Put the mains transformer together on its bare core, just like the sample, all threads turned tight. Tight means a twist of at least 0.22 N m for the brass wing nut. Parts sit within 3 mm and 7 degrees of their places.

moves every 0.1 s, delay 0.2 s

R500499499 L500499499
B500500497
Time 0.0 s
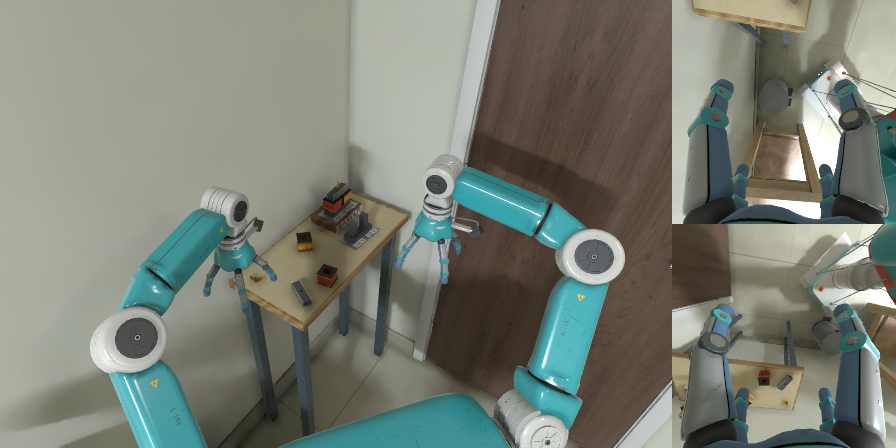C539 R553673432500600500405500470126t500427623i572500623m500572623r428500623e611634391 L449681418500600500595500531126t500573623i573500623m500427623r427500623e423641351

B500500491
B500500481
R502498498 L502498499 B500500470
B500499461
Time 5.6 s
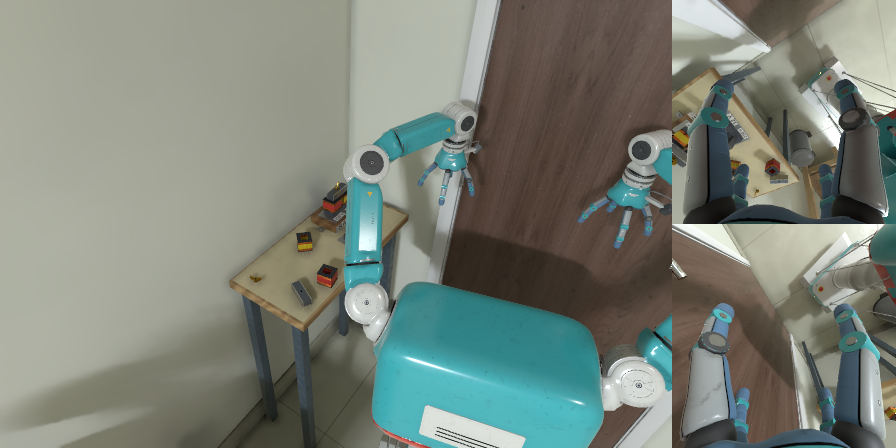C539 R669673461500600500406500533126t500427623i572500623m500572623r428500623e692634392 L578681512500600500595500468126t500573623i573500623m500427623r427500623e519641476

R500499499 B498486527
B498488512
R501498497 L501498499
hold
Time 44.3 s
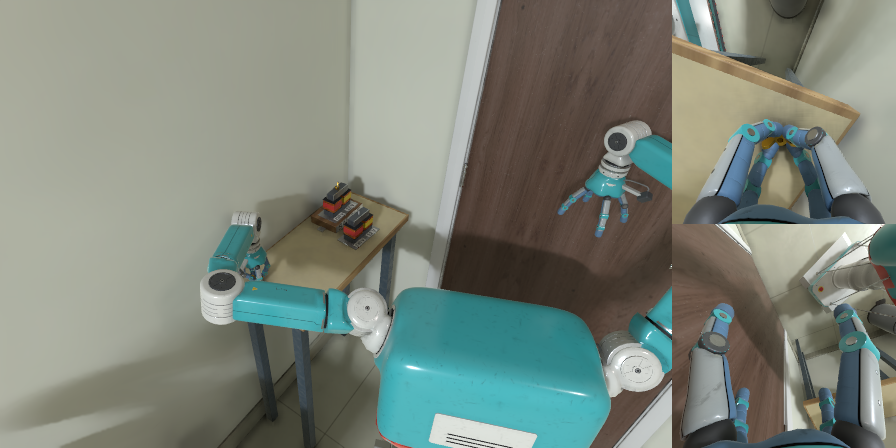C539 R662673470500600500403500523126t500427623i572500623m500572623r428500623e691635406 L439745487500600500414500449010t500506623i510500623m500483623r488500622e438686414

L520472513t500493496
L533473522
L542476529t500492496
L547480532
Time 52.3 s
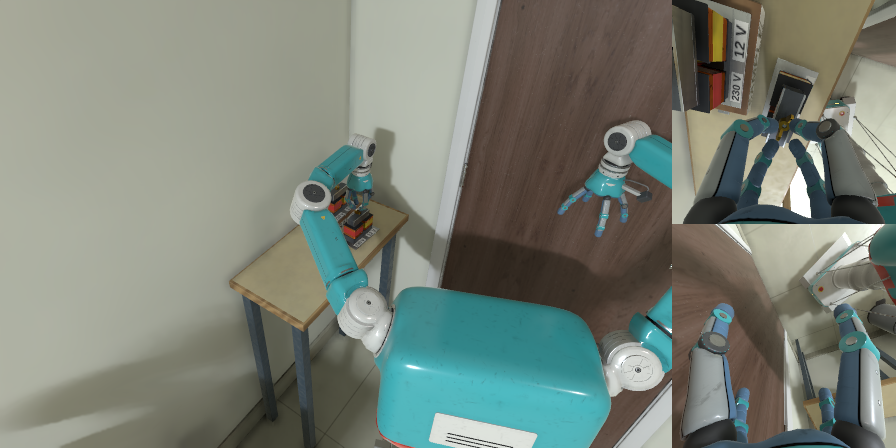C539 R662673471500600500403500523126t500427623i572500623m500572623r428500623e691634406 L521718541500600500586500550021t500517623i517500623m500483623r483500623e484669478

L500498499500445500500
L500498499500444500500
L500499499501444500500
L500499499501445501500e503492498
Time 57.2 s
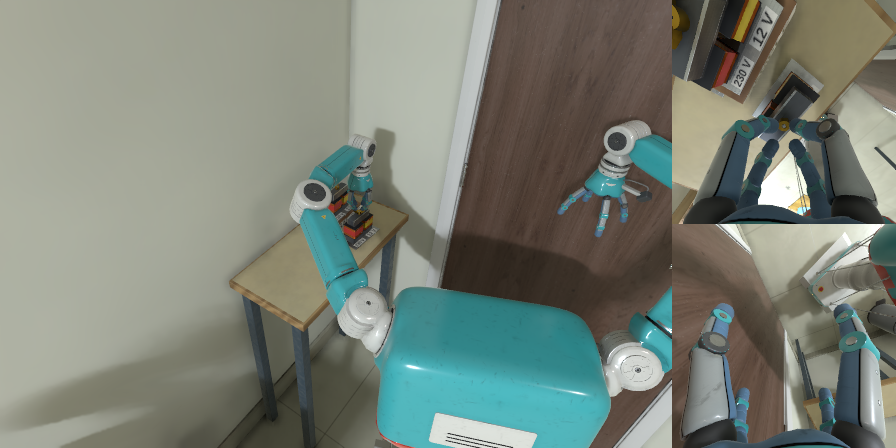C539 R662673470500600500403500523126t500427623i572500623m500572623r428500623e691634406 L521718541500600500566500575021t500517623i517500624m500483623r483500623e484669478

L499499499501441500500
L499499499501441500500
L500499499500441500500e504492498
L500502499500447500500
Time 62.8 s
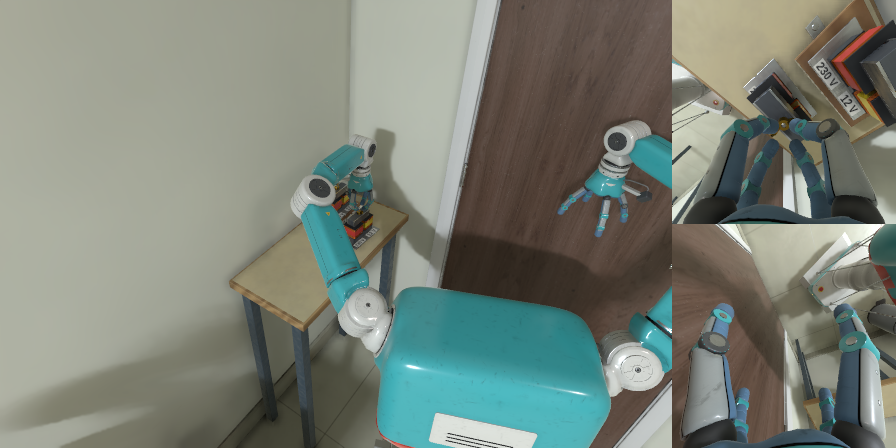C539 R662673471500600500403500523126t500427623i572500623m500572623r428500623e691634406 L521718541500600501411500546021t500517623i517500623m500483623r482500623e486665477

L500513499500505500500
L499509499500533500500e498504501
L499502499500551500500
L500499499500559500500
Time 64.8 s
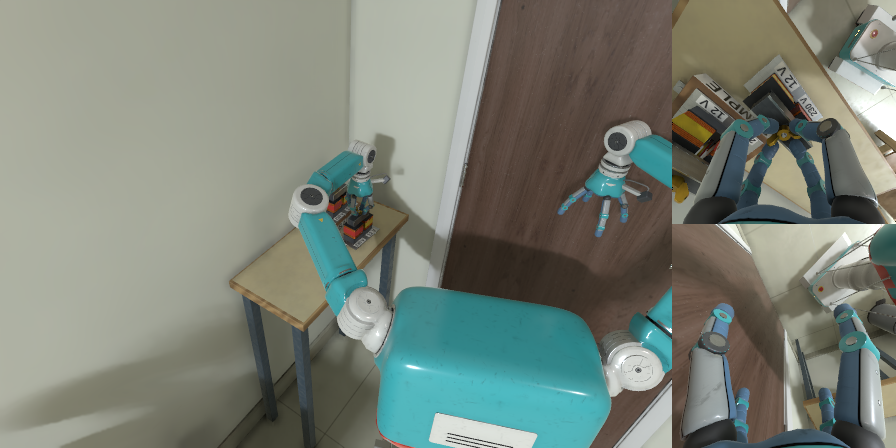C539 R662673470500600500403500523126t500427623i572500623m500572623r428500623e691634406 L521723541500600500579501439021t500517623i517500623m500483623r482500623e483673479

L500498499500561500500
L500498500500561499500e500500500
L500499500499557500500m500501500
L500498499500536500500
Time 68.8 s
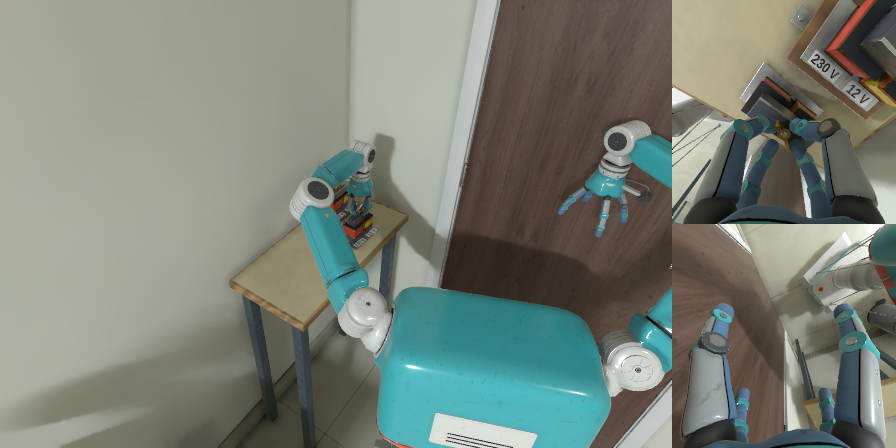C539 R662673470500600500403500523126t500427623i572500623m500572623r428500623e691634406 L521723541500600500438500578022t500518623i517500623m500482623r482500623e485667478

L500498499500560500500
L500499499500560500500
L499499500500561500500
L500499499499561500500r501500500
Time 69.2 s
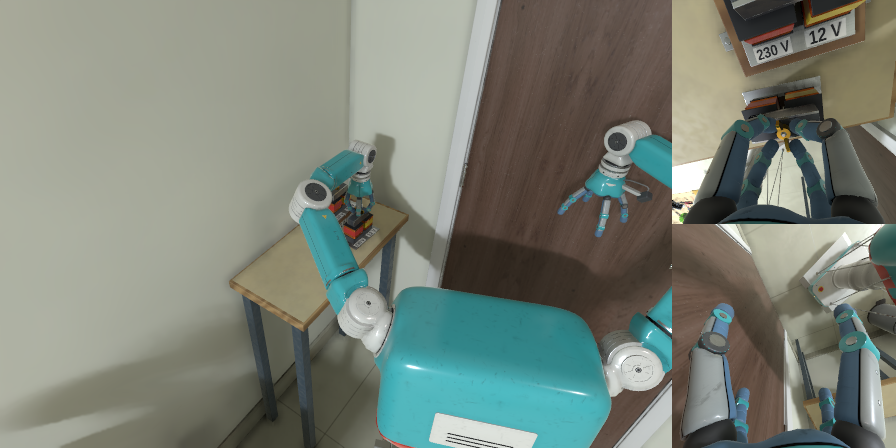C539 R662673470500600500403500523126t500427623i572500623m500572623r428500623e691634406 L521723541500600500522500598022t500517623i517500624m500482623r482500623e484669478

L500499500499561500500i500500499
L500499500500561500500e500502501
L500499499500561499500
L500498499500560500500
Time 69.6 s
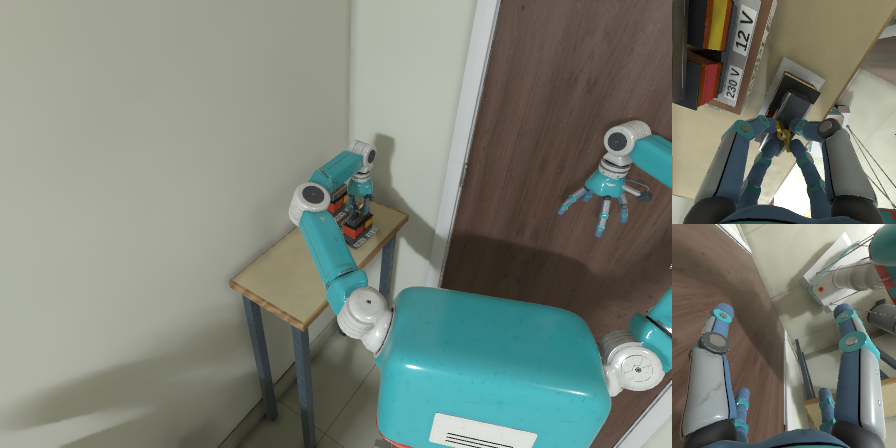C539 R662673470500600500403500523126t500427623i572500623m500572623r428500623e691634406 L521723541500600500590500544022t500517623i517500623m500482623r482500624e483672479

L500499499500561500500r502500499
L500499499499561500500
L500499499499561500500
L501499499500560500500e500502501
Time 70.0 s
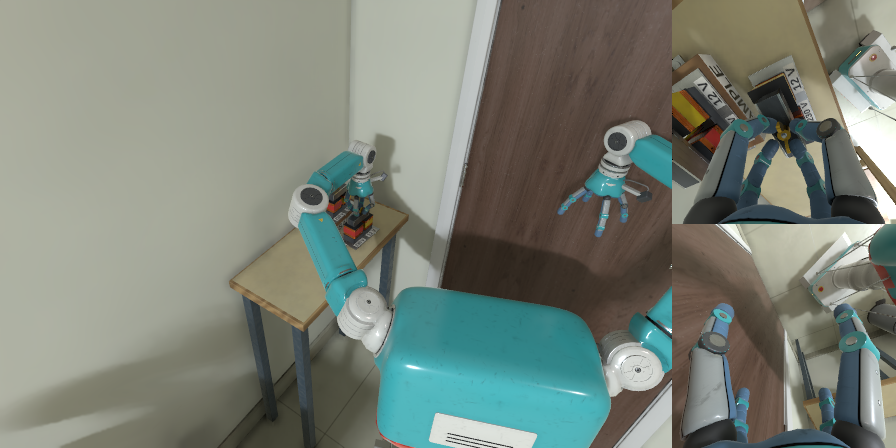C539 R662673470500600500403500523126t500427623i572500623m500572623r428500623e691634406 L521723541500600501590500457022t500517623i517500623m500482623r483500623e482673479

L500499499500560500500
L500498499499561500500
L500498499499561500500
L500498499500556500500i499500501
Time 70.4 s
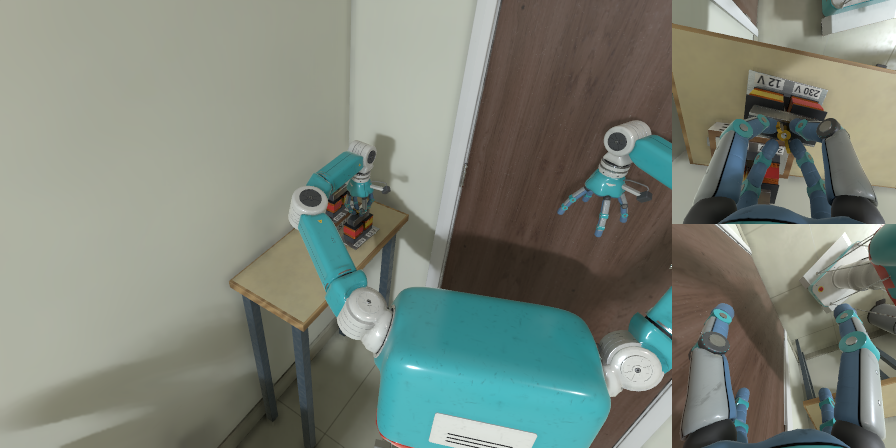C539 R662673470500600500403500523126t500427623i572500623m500572623r428500623e691635406 L521723541500600501524501403022t500517623i518500623m500482623r483500623e482675479

L500499499500536500500
hold
hold
L500498499500500500500
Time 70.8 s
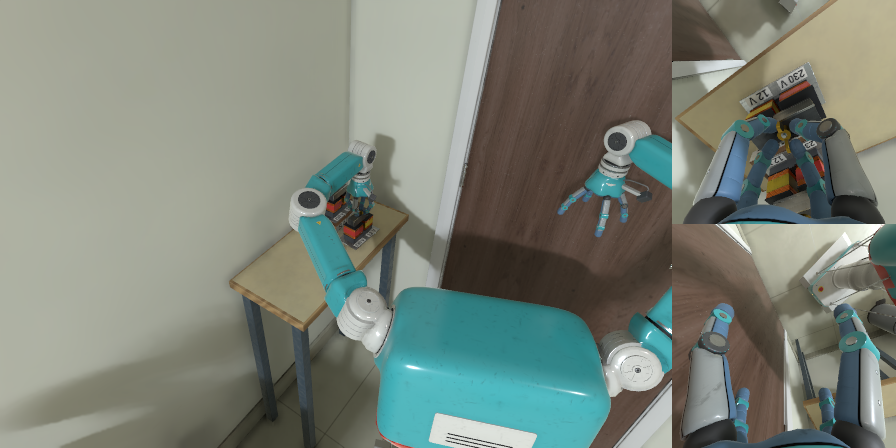C539 R662673470500600500403500523126t500427623i572500623m500572623r428500623e691635406 L521723541500600500460500408022t500517623i517500624m500482623r483500623e482677480

L500497499500496500500
L500491499500476500500e502494499
L500485499500454500500i499500499r502500499e504488498
L500486499501444500500i500500499r501500500
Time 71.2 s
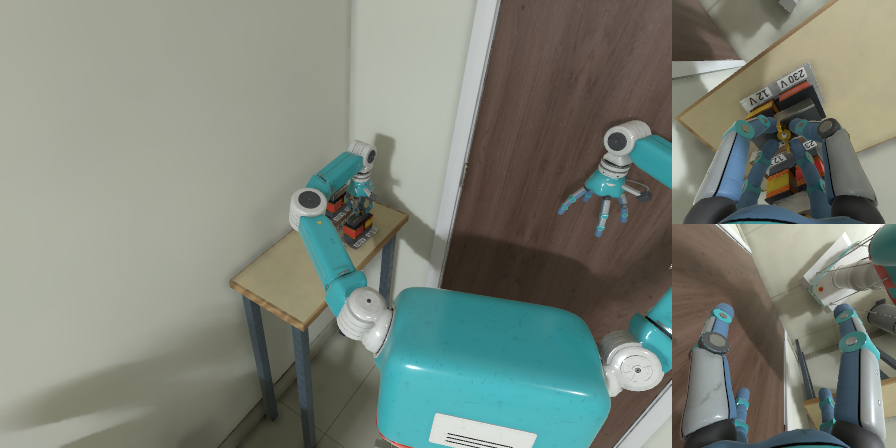C539 R662673471500600500403500523126t500427623i572500623m500572623r428500623e691635406 L521722541500600500466500406022t500517623i517500624m500482623r483500623e482677480

L500492499501443500500r499500500
L499496500500443500500i501500500
L499497500500443500500
L500498499501443500500
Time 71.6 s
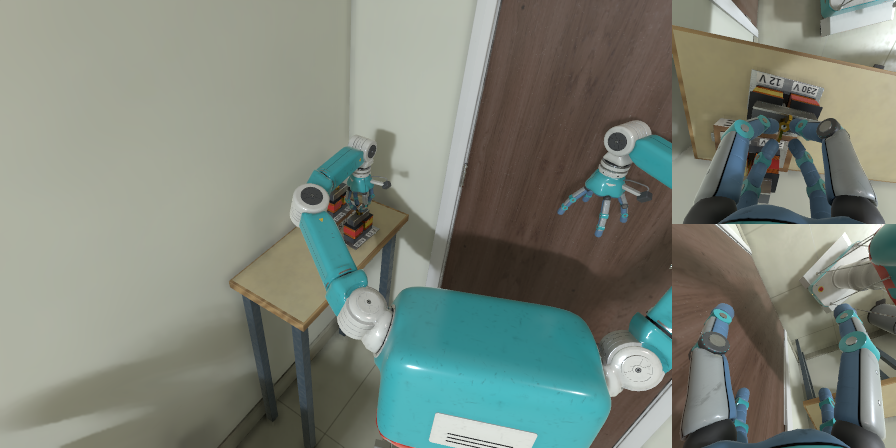C539 R662673470500600500403500523126t500427623i572500623m500572623r428500623e691634406 L521718541500600500544500410022t500517623i517500623m500482623r484500623e483673479

L500499499501444500500
L499499499500444500500e501494498
L500498499500443500500
L501498499501443500500
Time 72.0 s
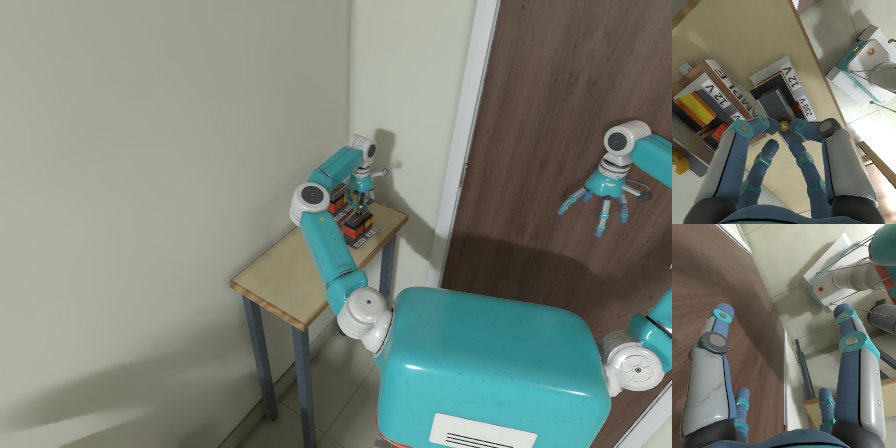C539 R662673470500600500403500523126t500427623i572500623m500572623r428500623e691634406 L521718541500600500596500472022t500517623i517500623m500482623r483500623e483672479

L500499499501443500500
L499498499500443500500
L500498499500443500500
L500498499500443500500
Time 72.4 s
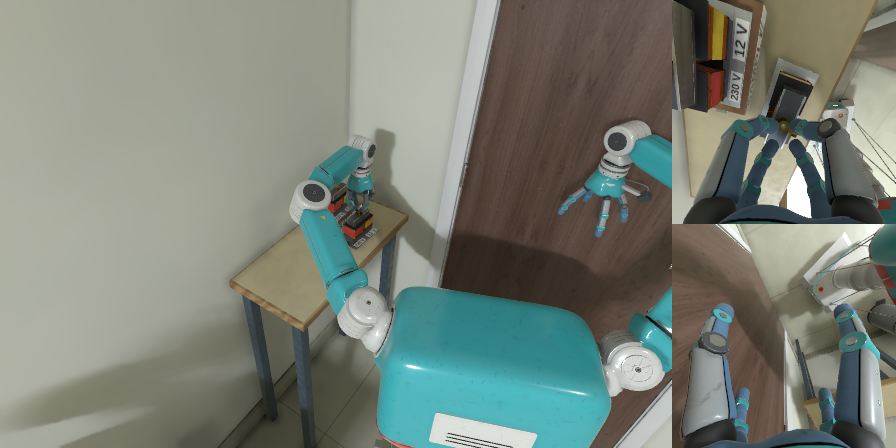C539 R662673470500600500403500523126t500427623i572500623m500572623r428500623e691634406 L521718541500600500585500553022t500517623i517500623m500482623r483500623e484670478

L500499499500443500500e503493498
L499499499500443501500
L500498499501444501500
L500498500501444500500
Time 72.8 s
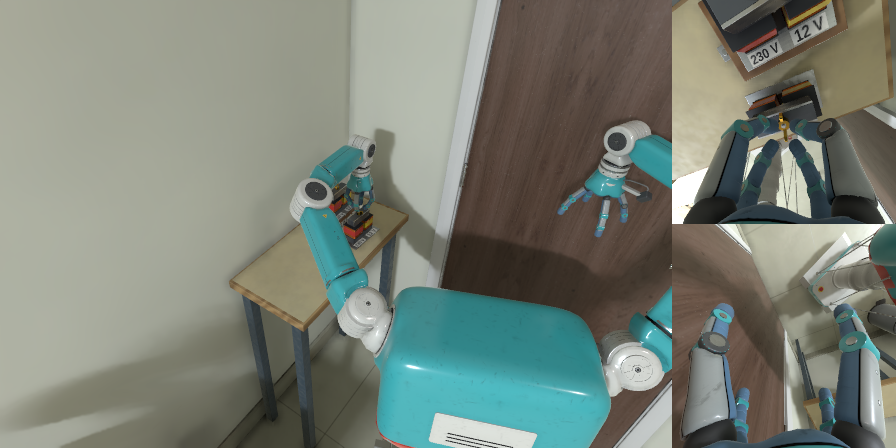C539 R662673471500600500403500523126t500427623i572500623m500572623r428500623e691634406 L521718541500600500517500599022t500517623i517500623m500482623r483500623e485668478

L499498499500443500500
L500498499500443500500
L500498499501443500500
L500500499501443500500e503493498
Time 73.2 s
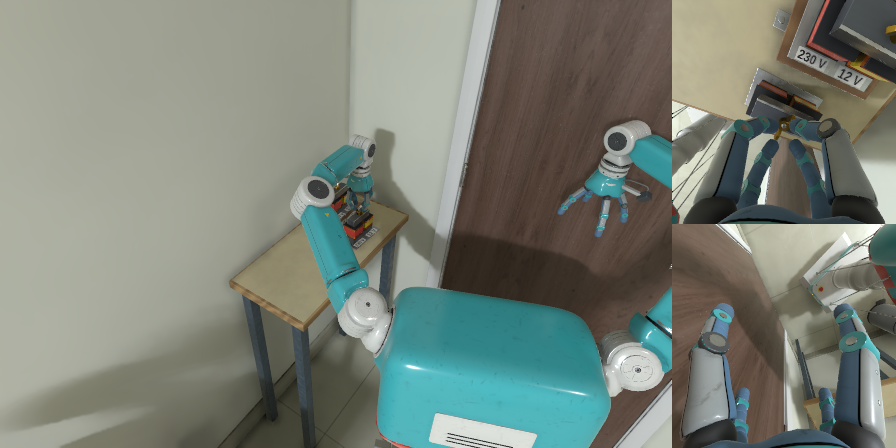C539 R662673470500600500403500523126t500427623i572500623m500572623r428500623e691634406 L521718541500600500438500579022t500517623i517500623m500482623r483500623e485666477

L499503499500448500500
L500508499500474500500
L500513499500505500500
L500509500500533500500
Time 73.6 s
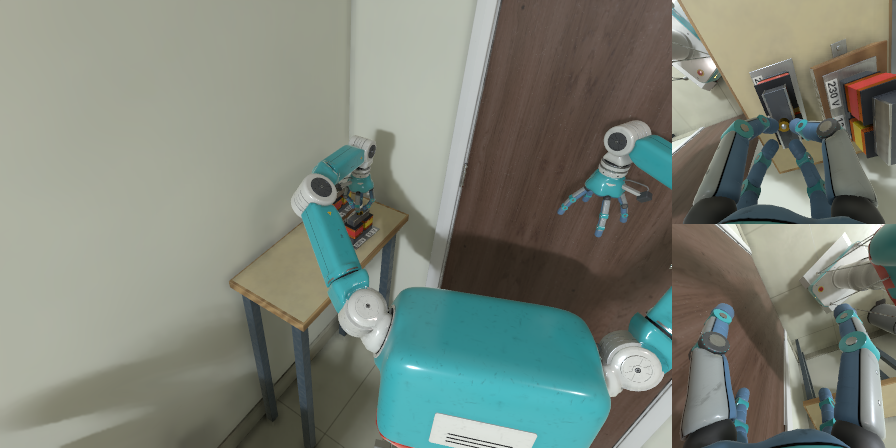C539 R662673470500600500403500523126t500427623i572500623m500572623r428500623e691635406 L521719541500600500401500514022t500517623i517500623m500482623r483500623e487664477

L500502500500551500500
L500499499500559500500
L500499499500561500500
L500499499499561500500t500499500e499503501
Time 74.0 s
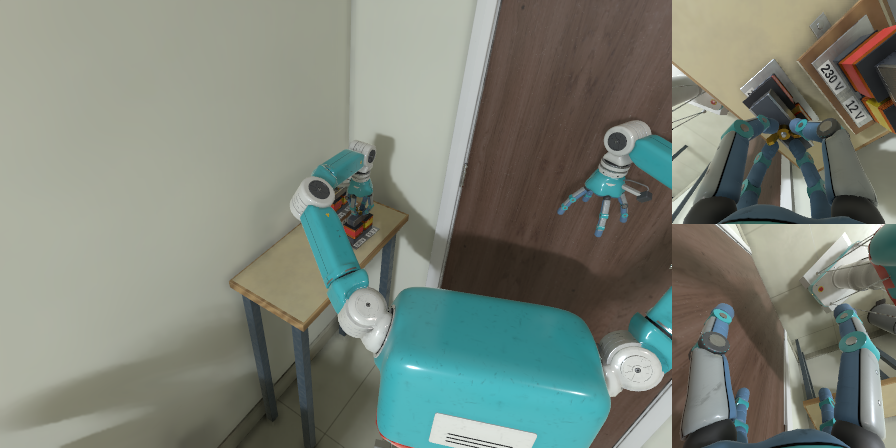C539 R662673470500600500403500523126t500427623i572500623m500572623r428500623e691635406 L521723541500600500422500563022t500518623i517500623m500482623r483500623e485666477

L500499499499561500500m500501500
L500499499500561500500
L500499499500560500500
L500499499500561500500
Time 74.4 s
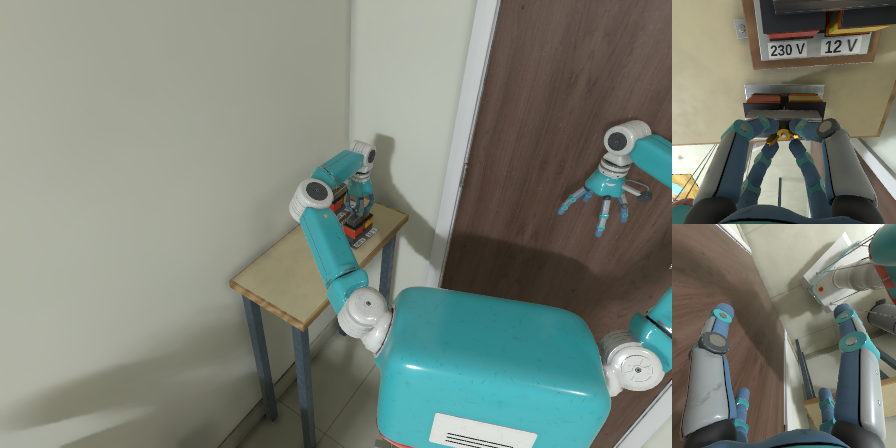C539 R662673470500600500403500523126t500427623i572500623m500572623r428500623e691634406 L521723541500600500500500600022t500517623i517500623m500482623r483500623e484668478

L500499499500561500500
L500499499499560500500
L500499499499560500500e500503501
L500499500500561500500
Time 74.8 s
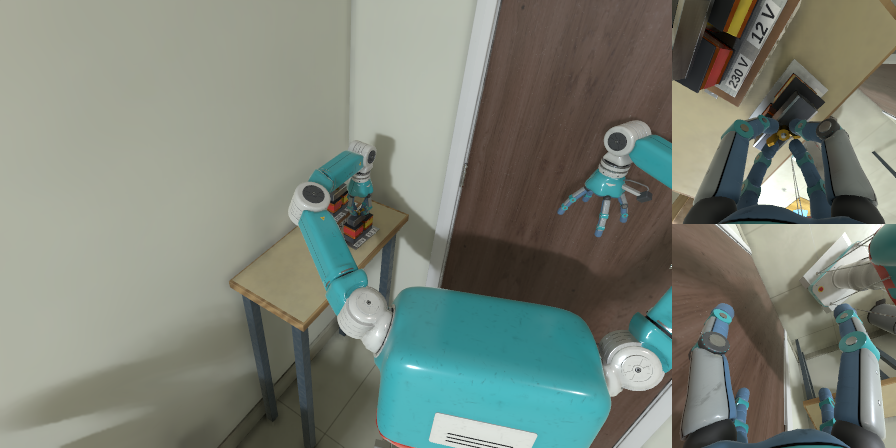C539 R662673470500600500403500523126t500427623i572500623m500572623r428500623e691634406 L521723541500600501578500562021t500517623i517500623m500482623r483500623e483671478

L500498499500561500500m500502500
L500498499499561500500
L500499499499561500500
L500499499500561499500e499502501
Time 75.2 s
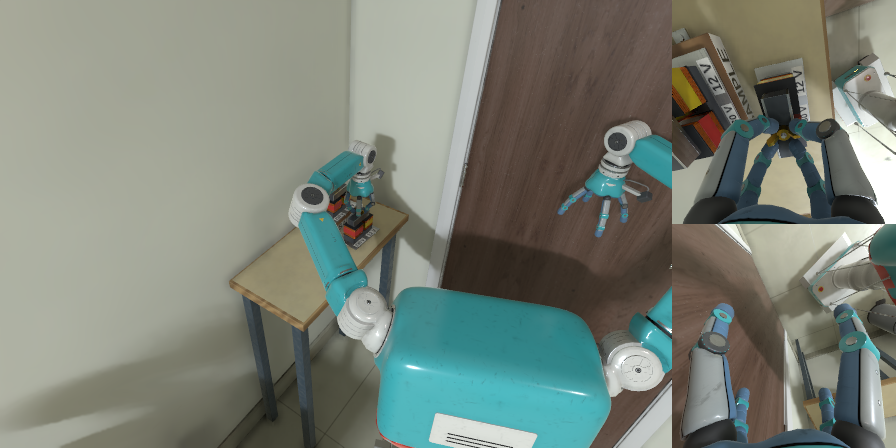C539 R662673470500600500403500523126t500427623i572500623m500572623r428500623e691634406 L521723541500600500598501479022t500517623i517500623m500482624r483500623e483673479

L500499499500561499500
L500499500500561500500
L500499500499561500500t500499500m500503498
L500499499499562500500
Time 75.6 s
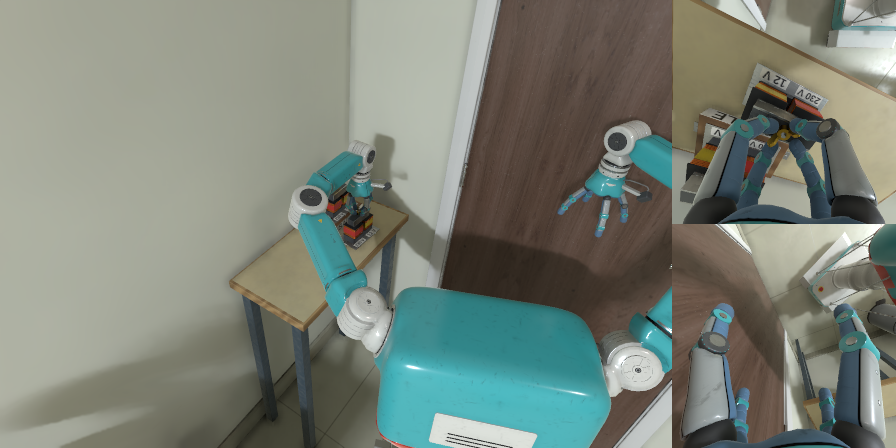C539 R662673470500600500403500523126t500427623i572500623m500572623r428500623e691634406 L521723541500600501545500411023t500518623i517500623m500482624r483500623e482674479

L500499499500558500500m500503498
L500499499500538500500t500497499m500504498
hold
L500499499500505500500m500505498
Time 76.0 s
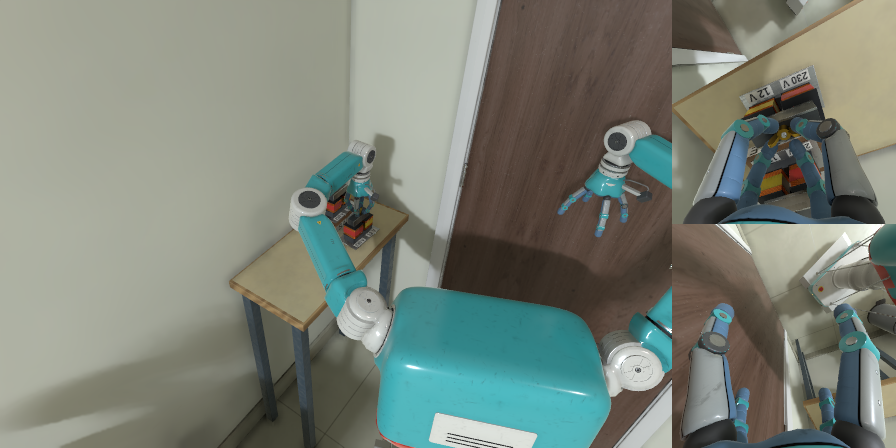C539 R662673470500600500403500523126t500427623i572500623m500572623r428500623e691634406 L521723541500600500466500406024t500519624i517500623m500481624r483500623e482676480

hold
Lt500496498
L500498499500500500500t500501498i505500500m500501498r496500500
L500496499500489500500t500511498i513500500m500491498r487500500
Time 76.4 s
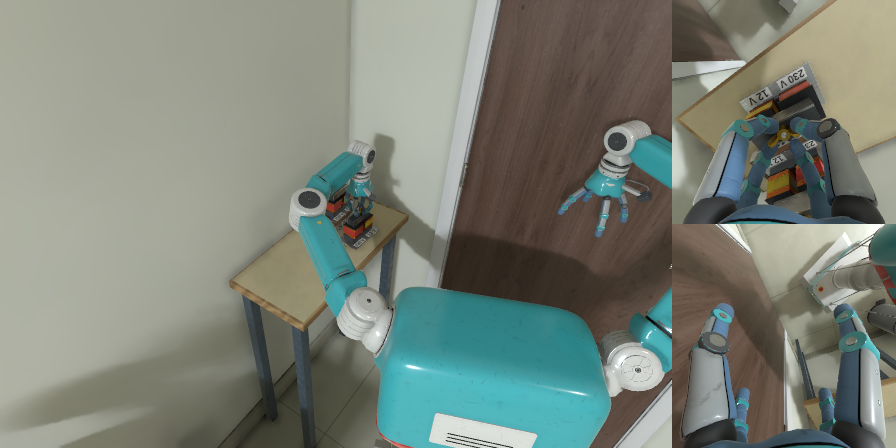C539 R662673470500600500403500523126t500427623i572500623m500572623r428500623e691634406 L521723541500600500461500408024t500519624i517500623m500481623r483500623e482677480

L500493500500478500500t500522498i521500500m500480498r479500500e502493498
L500486499501474500500t500526499i520500501m500473499r479500501
L500481498501477500500t500515500i514500500m500481500
L499478496500488500500t500504501m500492501
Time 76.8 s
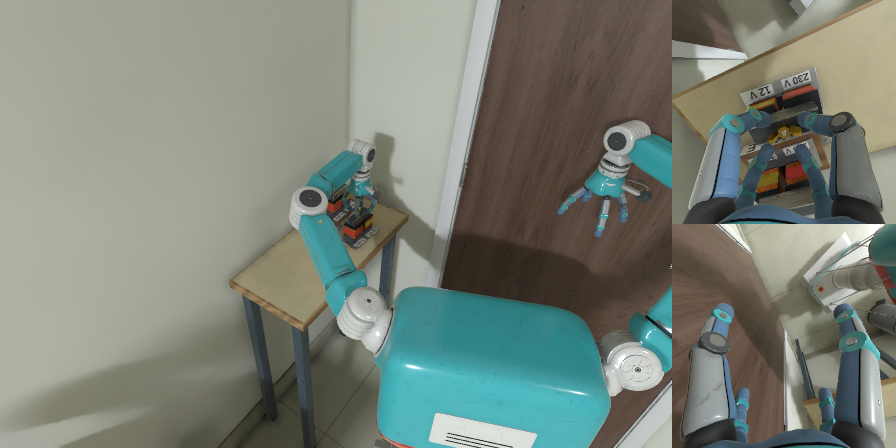C539 R662673471500600500403500523126t500427623i572500623m500572623r428500623e691634406 L521721541500600500483500401050t500534622i531500623m500470622r469500623e482675480

L496475492500498500500
L491473479500506500500m500501501
L485473465500510500500
L481477458500512500500
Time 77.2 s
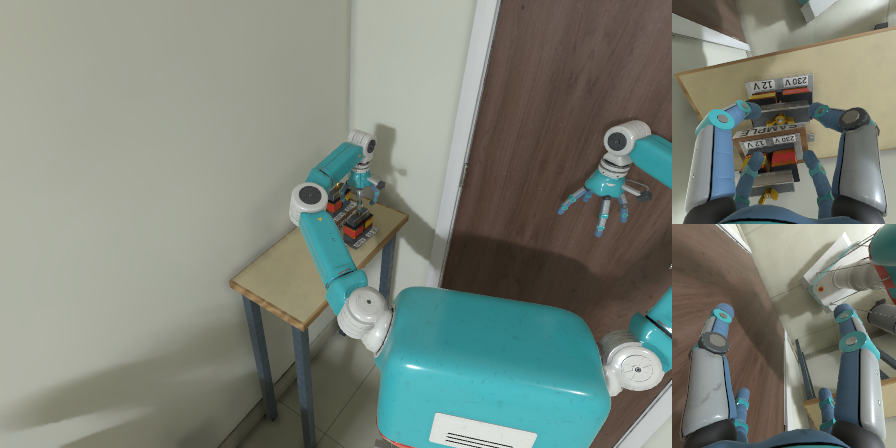C539 R662673471500600500403500523126t500427623i572500623m500572623r428500623e691634406 L520712539500600500497500400072t500542623i541500623m500457623r459500624e483671478

L481482458500512500500
L486488467499511500500
L491492477499510500500
L495496488499506500500
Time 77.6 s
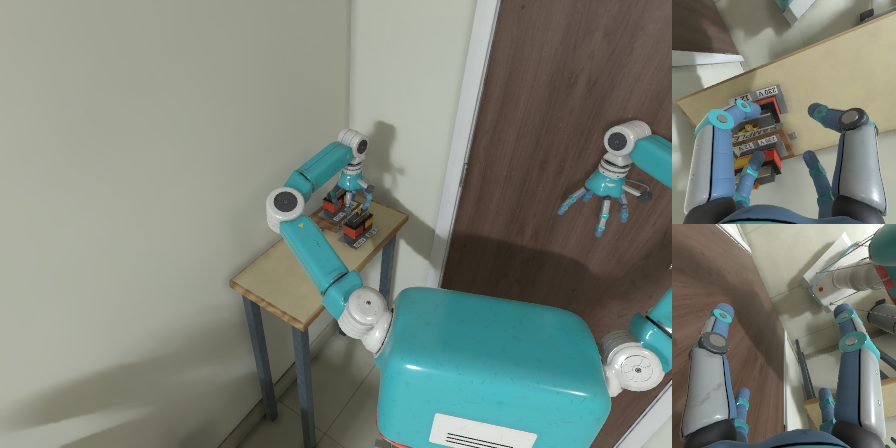C539 R662673470500600500403500523126t500427623i572500623m500572623r428500623e691634406 L512703522500600501480501402071t500542623i541500623m500458623r459500624e469668468

hold
hold
hold
hold
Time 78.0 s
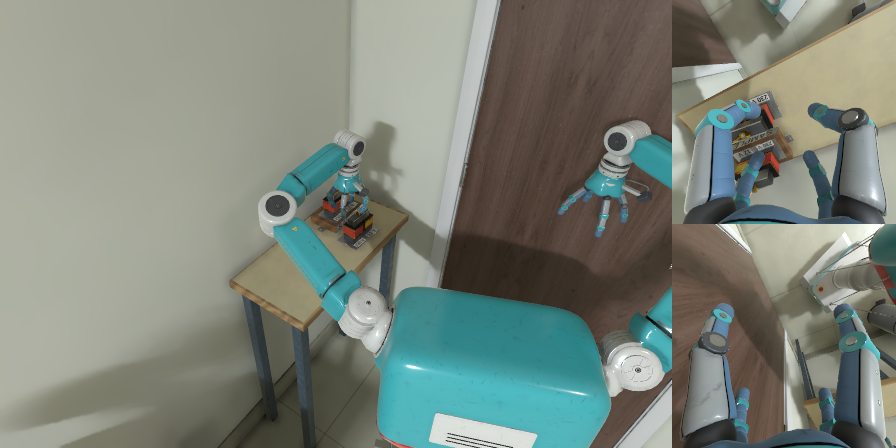C539 R662673470500600500403500523126t500427623i572500623m500572623r428500623e691634406 L510702518500600500473500404070t500542623i541500623m500458623r459500624e465668464

hold
hold
hold
hold
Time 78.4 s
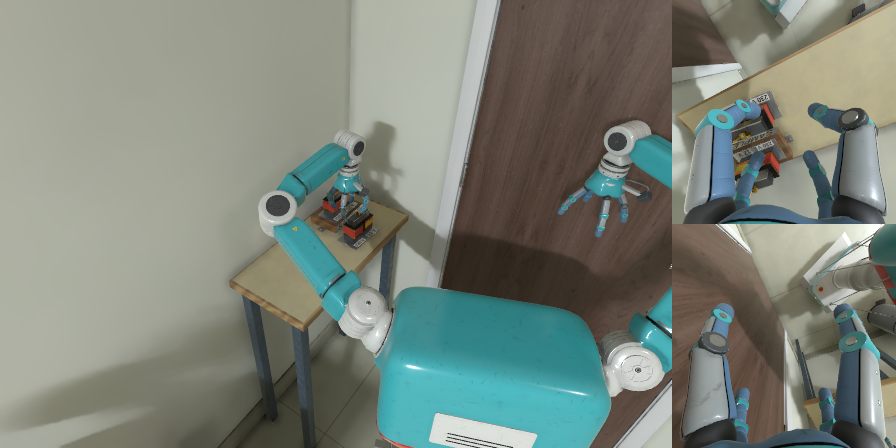C539 R662673470500600500403500523126t500427623i572500623m500572623r428500623e691634406 L510702518500600500473500404070t500542623i541500623m500458623r459500624e465668464

hold
hold
hold
hold
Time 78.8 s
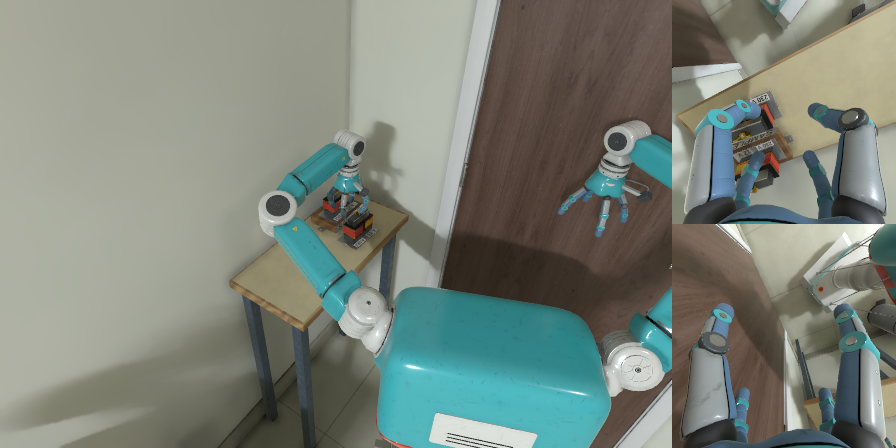C539 R662673470500600500403500523126t500427623i572500623m500572623r428500623e691634406 L510702518500600500473500404070t500542623i541500623m500458623r459500624e465668464

done
